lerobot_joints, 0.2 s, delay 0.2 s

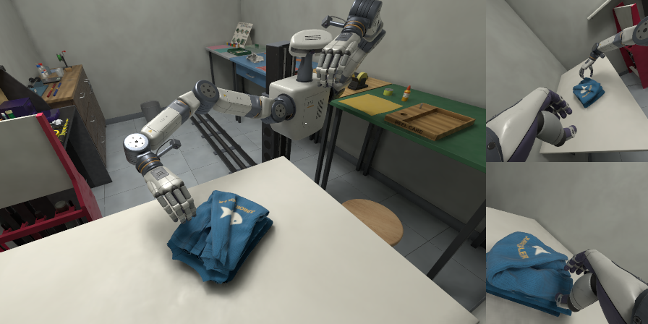R joints 24 118 -65 51 20 67 90, 327 -792 896, 45 4 -89, 89 9 45, 51, tips 16 17 125, 21 81 126, 4 85 125, -12 89 122, -28 90 109. L joints 148 -14 -101 53 -19 55 165, 370 -306 1143, 5 -25 -97, -13 96 -25, 22, tips 15 -28 124, 21 -66 125, 4 -65 125, -13 -67 121, -28 -68 109. Torso joints 429. Base. Camera 777 -917 1362, -66 48 -58, 61 79 -5
{"right_j1.pos": 23.9, "right_j2.pos": 117.9, "right_j3.pos": -65.1, "right_j4.pos": 51.3, "right_j5.pos": 19.9, "right_j6.pos": 67.3, "right_j7.pos": 89.8, "right_grip.pos": 53, "right_thumb_x.pos": 15.5, "right_thumb_y.pos": 17.4, "right_thumb_z.pos": 124.7, "right_index_x.pos": 21.1, "right_index_y.pos": 80.9, "right_index_z.pos": 125.7, "right_middle_x.pos": 4.1, "right_middle_y.pos": 85.4, "right_middle_z.pos": 125.2, "right_ring_x.pos": -12.4, "right_ring_y.pos": 88.8, "right_ring_z.pos": 121.6, "right_little_x.pos": -27.5, "right_little_y.pos": 90.4, "right_little_z.pos": 108.7, "left_j1.pos": 147.9, "left_j2.pos": -13.7, "left_j3.pos": -100.5, "left_j4.pos": 52.6, "left_j5.pos": -18.7, "left_j6.pos": 55.0, "left_j7.pos": 164.7, "left_grip.pos": 23, "left_thumb_x.pos": 15.1, "left_thumb_y.pos": -28.1, "left_thumb_z.pos": 124.3, "left_index_x.pos": 21.2, "left_index_y.pos": -65.5, "left_index_z.pos": 125.2, "left_middle_x.pos": 4.4, "left_middle_y.pos": -65.5, "left_middle_z.pos": 125.0, "left_ring_x.pos": -12.7, "left_ring_y.pos": -66.5, "left_ring_z.pos": 121.3, "left_little_x.pos": -27.6, "left_little_y.pos": -68.0, "left_little_z.pos": 109.4, "t1.pos": 429.3, "forward.pos": 0.0, "left.pos": 0.0, "turn_left.pos": 0.0}

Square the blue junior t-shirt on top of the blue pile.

{"right_j1.pos": 26.9, "right_j2.pos": 115.8, "right_j3.pos": -64.5, "right_j4.pos": 50.2, "right_j5.pos": 21.6, "right_j6.pos": 68.0, "right_j7.pos": 87.9, "right_grip.pos": 61, "right_thumb_x.pos": 14.7, "right_thumb_y.pos": 9.5, "right_thumb_z.pos": 124.5, "right_index_x.pos": 21.1, "right_index_y.pos": 83.7, "right_index_z.pos": 125.6, "right_middle_x.pos": 4.1, "right_middle_y.pos": 82.8, "right_middle_z.pos": 125.2, "right_ring_x.pos": -12.4, "right_ring_y.pos": 84.3, "right_ring_z.pos": 121.6, "right_little_x.pos": -27.7, "right_little_y.pos": 87.2, "right_little_z.pos": 109.2, "left_j1.pos": 147.9, "left_j2.pos": -13.7, "left_j3.pos": -100.5, "left_j4.pos": 52.6, "left_j5.pos": -18.7, "left_j6.pos": 55.0, "left_j7.pos": 164.7, "left_grip.pos": 24, "left_thumb_x.pos": 15.2, "left_thumb_y.pos": -27.5, "left_thumb_z.pos": 124.5, "left_index_x.pos": 21.2, "left_index_y.pos": -66.1, "left_index_z.pos": 125.6, "left_middle_x.pos": 4.4, "left_middle_y.pos": -65.5, "left_middle_z.pos": 125.0, "left_ring_x.pos": -12.6, "left_ring_y.pos": -66.6, "left_ring_z.pos": 121.3, "left_little_x.pos": -27.5, "left_little_y.pos": -67.5, "left_little_z.pos": 109.4, "t1.pos": 429.3, "forward.pos": 0.0, "left.pos": 0.0, "turn_left.pos": 0.0}
